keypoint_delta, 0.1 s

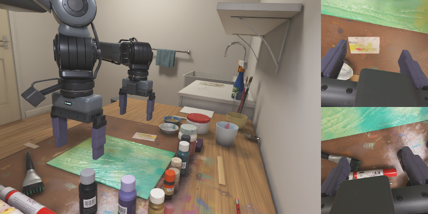R -167 228 402, 0 100 0, 93 0 -36, 94. L -68 228 660, 0 100 0, -93 0 36, 94. Base. Camera 332, 2 29 96, 100 -8 0

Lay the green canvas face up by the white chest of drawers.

R500520500 L500520500 B500500500
